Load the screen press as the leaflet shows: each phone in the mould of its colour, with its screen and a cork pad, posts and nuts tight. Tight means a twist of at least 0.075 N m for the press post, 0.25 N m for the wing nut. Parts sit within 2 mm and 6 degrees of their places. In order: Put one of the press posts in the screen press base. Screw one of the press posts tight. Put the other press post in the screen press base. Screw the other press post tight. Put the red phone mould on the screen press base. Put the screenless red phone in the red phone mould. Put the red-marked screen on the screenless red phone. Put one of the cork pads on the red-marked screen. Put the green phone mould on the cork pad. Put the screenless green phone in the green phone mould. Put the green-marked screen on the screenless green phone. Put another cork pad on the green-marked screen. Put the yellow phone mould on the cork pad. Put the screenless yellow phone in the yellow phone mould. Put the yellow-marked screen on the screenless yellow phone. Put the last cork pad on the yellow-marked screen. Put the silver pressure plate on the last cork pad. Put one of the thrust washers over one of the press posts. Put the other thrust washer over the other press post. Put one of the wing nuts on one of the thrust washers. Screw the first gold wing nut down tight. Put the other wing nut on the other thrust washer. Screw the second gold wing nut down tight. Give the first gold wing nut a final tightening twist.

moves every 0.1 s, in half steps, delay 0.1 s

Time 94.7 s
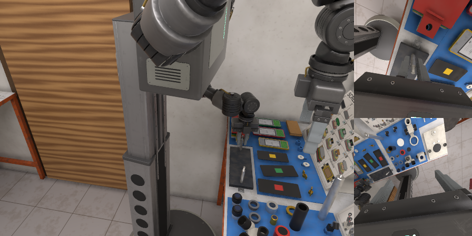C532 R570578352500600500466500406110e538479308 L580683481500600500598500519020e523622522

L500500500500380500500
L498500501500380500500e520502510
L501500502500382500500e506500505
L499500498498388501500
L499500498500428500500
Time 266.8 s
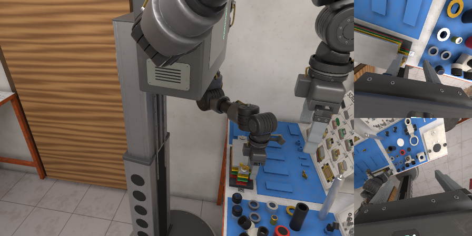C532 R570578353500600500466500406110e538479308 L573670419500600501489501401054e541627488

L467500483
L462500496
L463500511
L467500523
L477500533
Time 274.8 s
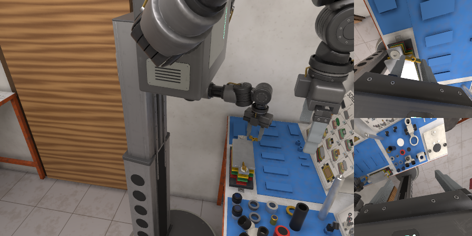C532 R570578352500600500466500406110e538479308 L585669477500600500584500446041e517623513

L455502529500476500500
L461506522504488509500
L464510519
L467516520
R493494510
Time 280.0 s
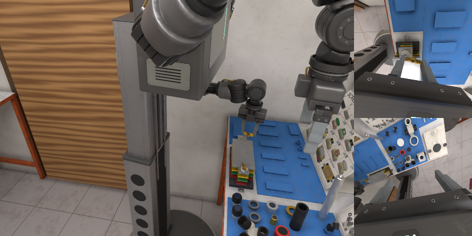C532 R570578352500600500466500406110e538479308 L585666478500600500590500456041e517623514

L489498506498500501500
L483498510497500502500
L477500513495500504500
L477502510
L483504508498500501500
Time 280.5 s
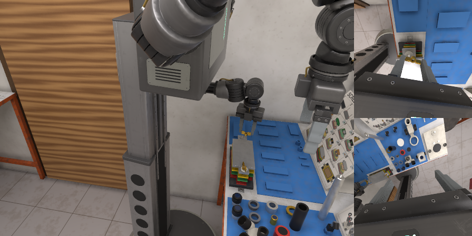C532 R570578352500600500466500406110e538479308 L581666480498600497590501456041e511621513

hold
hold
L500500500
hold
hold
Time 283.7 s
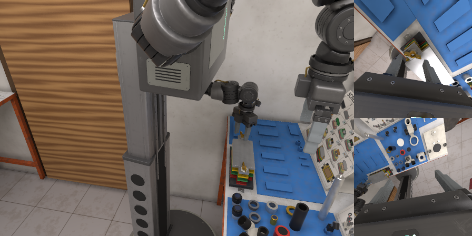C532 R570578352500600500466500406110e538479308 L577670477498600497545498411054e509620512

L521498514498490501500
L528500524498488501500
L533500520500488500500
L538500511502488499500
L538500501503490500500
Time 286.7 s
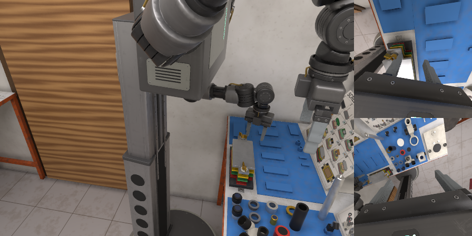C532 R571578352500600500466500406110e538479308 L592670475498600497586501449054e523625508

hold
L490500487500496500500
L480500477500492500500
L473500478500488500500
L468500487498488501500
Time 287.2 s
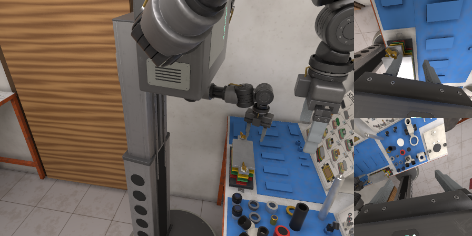C532 R571578353500600500466500406110e538479308 L590670473498600497588500452054e522624510

L464500502498488501500
L465500514498488501500
L469500526500488500500
L478500534501488502500
L489500538501488502500
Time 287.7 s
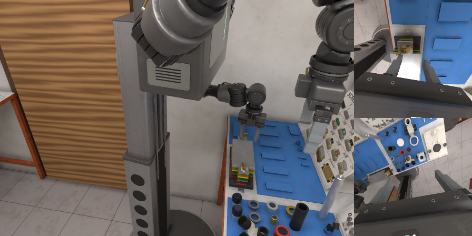C532 R571578352500600500466500406110e538479308 L582670475499600496592500461054e515622514

L505500539501490502500
L518500537500490500500
L527500529500490500500
L535500516500488500500
L539500505503488500500
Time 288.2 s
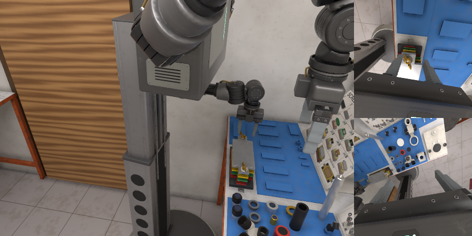C532 R570578352500600500466500406110e538479308 L585670483498600496596501470054e515623510

L538500494503488500500
L534500485502490499500
L525500473500490500500
L513500468500490500500
L497500467499488498500
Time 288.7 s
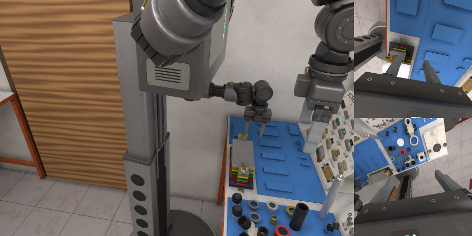C532 R570578353500600500466500406110e538479308 L592670480497600497598502480054e523625510

L485500466499488498500
L473500475500488500500
L466500485500488500500
L462500499498488501500
L463500511498488501500
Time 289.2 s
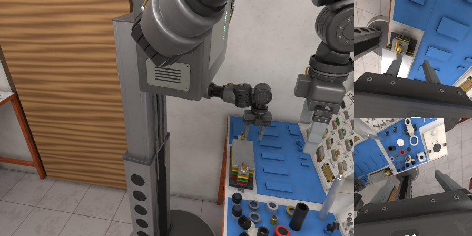C532 R571578352500600500466500406110e538479308 L588670475499600497599501489053e521624514

L466500521500488503500
L473500531501488502500e462490503
L486500538501488502500e468492497
L499502541500490500500e480496493
L513502538500490500500
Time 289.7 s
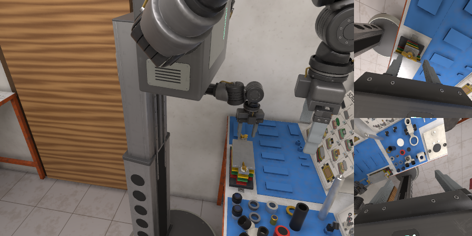C532 R570578352500600500466500406110e538479308 L582670481498600497600502500054e513621514

L524500532500490500500
L533500520501488502500
L537500509501488502500
L538500497502490499500
L538500487500490497500
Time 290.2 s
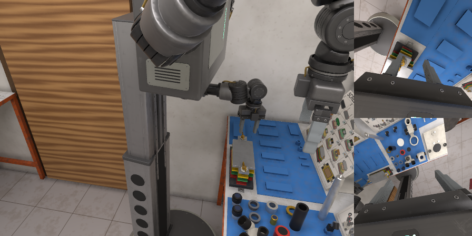C532 R570578352500600500466500406110e538480308 L588670486497600497600503509055e518623511

L526500475500488500500
L516500468500488500500
L502498466500488500500
L491500464499488498500
L475500471499488498500
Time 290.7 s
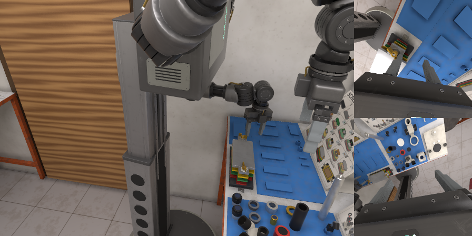C532 R571578353500600500466500406110e538480308 L592670481497600497598503518054e523624512

L467500480500488500500
L460500490500488500500
L454500492498488501500
L449500509500488503500
L454500522500490503500
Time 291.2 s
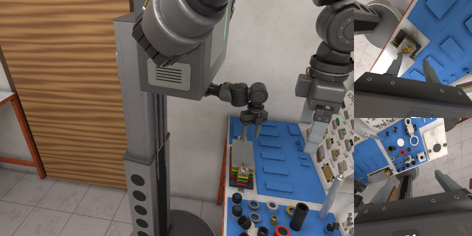C532 R571578353500600500466500406110e538480308 L584670477499600497596502528054e517622517

L470500523500494503500
L488500511
hold
hold
hold
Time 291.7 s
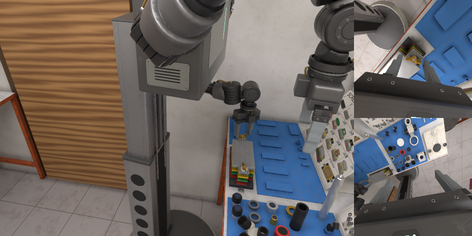C532 R570578353500600500466500406110e538480308 L579670481498600497595503532054e513621518

L500502500502494499500
L498504501503488498500
L500506503505486496500
L501506502505488496500
L503508500503492498500
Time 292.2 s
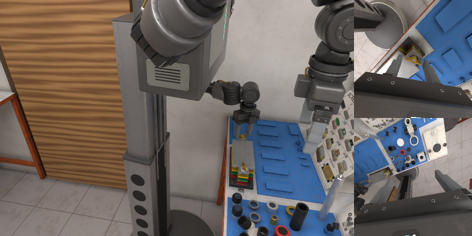C532 R570578352500600500466500406110e538480308 L579671481500600499592501539054e515620522

L502510499
hold
hold
hold
L498500501500500500478
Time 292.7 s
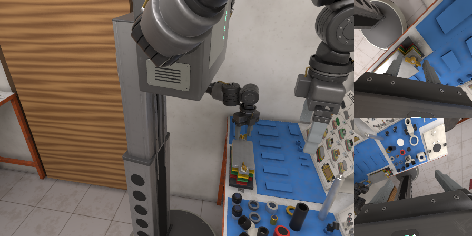C532 R570578352500600500466500406110e538480308 L580673481500600500591500541054e515620522

hold
hold
hold
hold
hold
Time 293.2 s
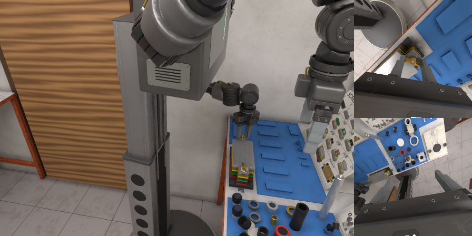C532 R570578352500600500466500406110e538480308 L580673481500600500591500541040e515620522

L500500500500518500500
L500500500500552500500
L500500500500580500500
L499500498500590500500
L499500498500588500500
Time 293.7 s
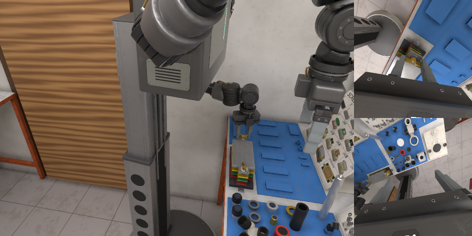C532 R570578352500600500466500406110e538480308 L580673481500600500600500497040e513620520

L499500498500578500500
L499500498500564500500
L499500498500554500500
L499500498500538500500
L497500500500520500500
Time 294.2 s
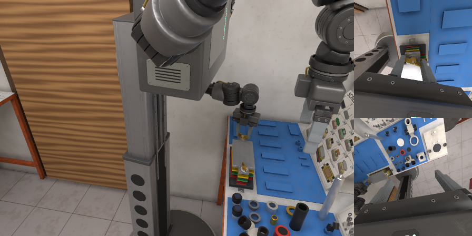C532 R570578352500600500466500406110e538480308 L580673481500600500584500446040e511620517

hold
hold
L497500500500520500500
L497500500500538500500
L497500500501546502500
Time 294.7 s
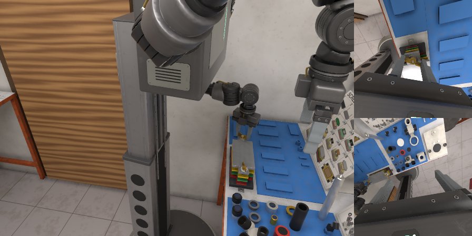C532 R571578352500600500466500406110e538480308 L580673481501600500575499434040e511620517

L497500500501546502500
L497500500500540500500
L497500500500532500500
L497500500501518502500
L497500500501508502500
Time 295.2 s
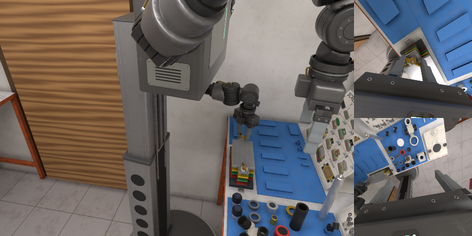C532 R571578352500600500466500406110e538480308 L580673481500600500552500415040e510620515

hold
hold
L497500500500518500500
L497500500500538500500
L498500501501548502500
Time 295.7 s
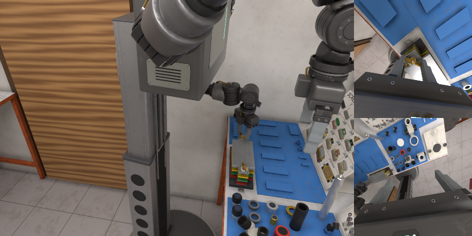C532 R571578352500600500466500406110e538480308 L580673481500600500541500409041e509620514

L498500501500548500500
L500500500500542500500
L498500501500534500500
L501500502500520500500
hold
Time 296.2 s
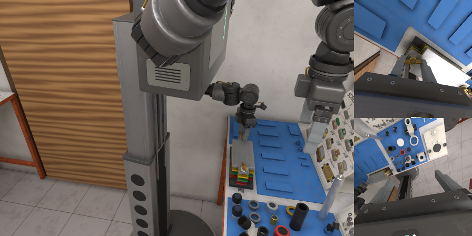C532 R570578352500600500466500406110e538480308 L580673481500600500512500401040e509620512

hold
L500500500500502500500
hold
hold
L500500500500500500514
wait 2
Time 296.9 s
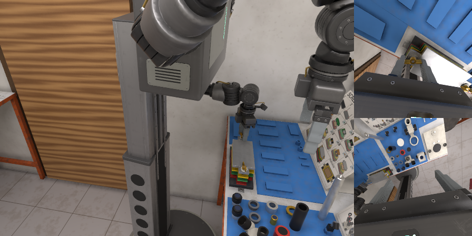C532 R570578352500600500466500406110e538480308 L580673481500600500511500401050e509620512

hold
L500500500500488500500
L500500500500466500500
L500500500500448500500
L500500500500442500500
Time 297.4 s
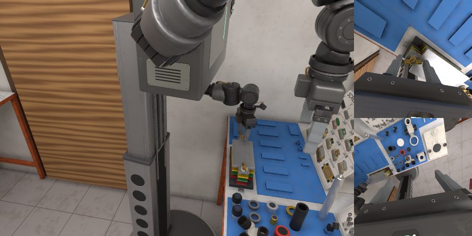C532 R570578352500600500466500406110e538480308 L580673481500600500525500403054e509620514

L500500500500452500500
hold
L500500500500492500500
hold
hold
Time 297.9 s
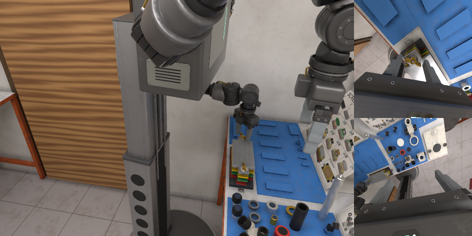C532 R570578352500600500466500406110e538480308 L580673481500600500550500414054e510620515

L500486500
L498474501
L500470500
L500476500
L506486491500496500500
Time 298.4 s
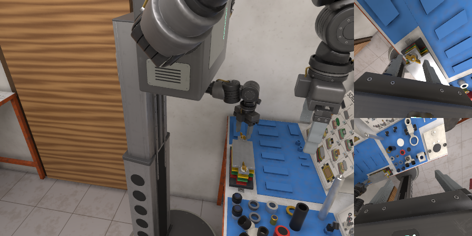C532 R570578352500600500466500406110e538480308 L580669481500600500550500414054e511620516

L510494477500490500500
L519500456500482500500
L528502438500472500500
L536504422500466500500
L539504415500462500500
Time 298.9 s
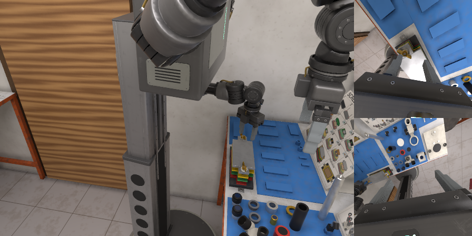C532 R570578352500600500466500406110e538480308 L584668471500600500563500422054e522624514

L540506410500462500500
L540506410498462501500
L538506411498462501500
L539504413497462500500
L539504413499462498500
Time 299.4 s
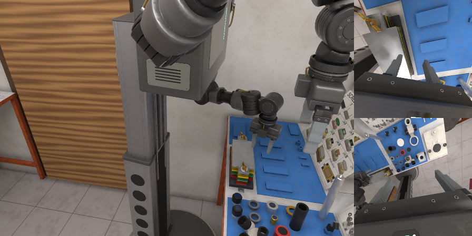C532 R570578352500600500466500406110e538479308 L594669449500600501585501447054e541627501

L538504414499462498500
L536504418500464500500
L533504425498468501500
L525502443499476498500
L513500465499484498500
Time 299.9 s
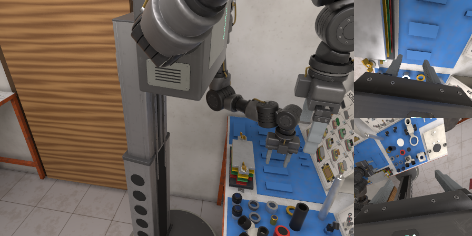C532 R570578352500600500466500406110e538479308 L603671429500600500597501475054e554626486

L499500478
L488500481
L479500486
L474500489
L473500498
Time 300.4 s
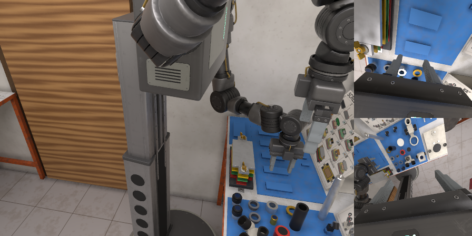C532 R570578352500600500466500406110e538480308 L601670423500600500598500480054e554625485

L472500503
L470500510
L465500517
L470500530
L479500539
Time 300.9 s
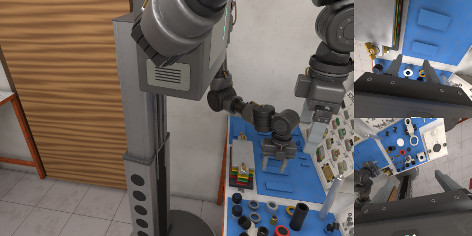C532 R570578352500600500466500406110e538480308 L593670425500600500598500479054e551626490

L489502528
L496500511
hold
L500500500
hold
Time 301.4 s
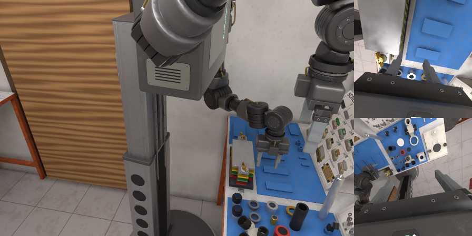C532 R570578352500600500466500406110e538480308 L591671430500600500598500479054e549627494

L497498500
L493494498
L485490494
L476486485
L468486481
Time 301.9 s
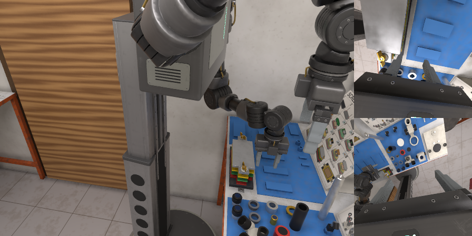C532 R570578352500600500466500406110e538480308 L589669429500600500598500479054e549627494

L466488481
L471494485
L479500489
L488510494
L494518499
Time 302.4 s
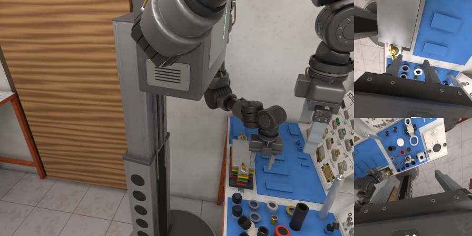C532 R570578352500600500466500406110e538480308 L582668425501600500598499479054e549627494

L495518496
L489510488
L481502484500498500500
L478500487
L475500494
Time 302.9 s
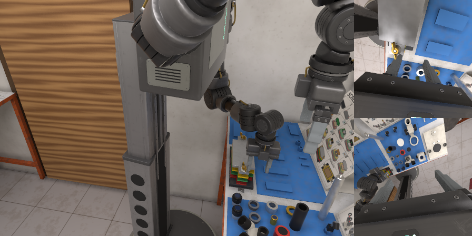C532 R570578352500600500466500406110e538480308 L580670423500600500598500480054e548627493

L473500501
L466500505
L460500510
L459500521
L468500537e473500538
